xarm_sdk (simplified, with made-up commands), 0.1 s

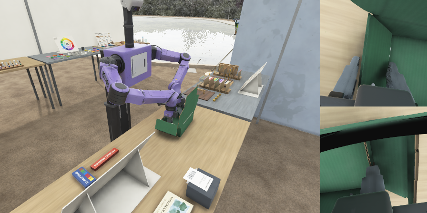R 449 -139 854, 0 0 -100, 1 -100 0, 0. L 454 90 829, 46 -9 -88, -4 -100 8, 48. Base. Camera 833 -1007 1514, -41 77 -48, 88 48 3
right.set_servo_cartesian([449.0, -139.2, 853.5, -179.9, -0.1, 0.8])
right.set_gripper_position(0)
left.set_servo_cartesian([454.0, 90.1, 829.0, 175.0, -27.4, -0.2])
left.set_gripper_position(434)
base.move(0.0, 0.0, 0.0)

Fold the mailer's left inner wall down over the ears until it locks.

right.set_servo_cartesian([452.0, -140.1, 850.4, -180.1, 0.1, 0.6])
left.set_servo_cartesian([459.6, 94.0, 822.1, 179.9, -35.2, -0.3])
left.set_gripper_position(432)
